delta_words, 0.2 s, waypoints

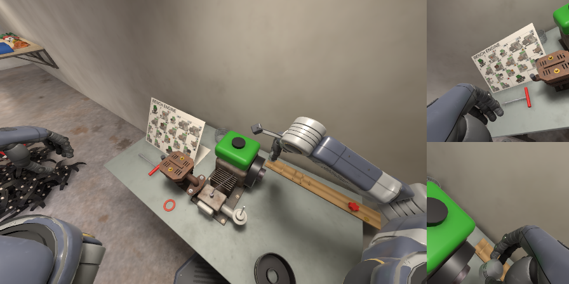R 234 432 337, 0 100 0, 42 -1 91, 24, tips 16 28 124, 23 67 125, 7 67 125, -10 42 56, -22 42 51. L -412 310 219, 1 100 0, -25 0 -97, 35, tips 15 -22 124, 21 -72 126, 4 -72 125, -13 -73 121, -28 -74 110. Base. Head 5 47. Camera 722, 0 73 68, 100 0 0

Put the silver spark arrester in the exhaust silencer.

R left 37 up 16 near 16 tipaway 0 close 15t501512497i499494498m500495498r500500500l500500500 L right 0t500500501i500500500m500500500r500500500l499501500 B500500500
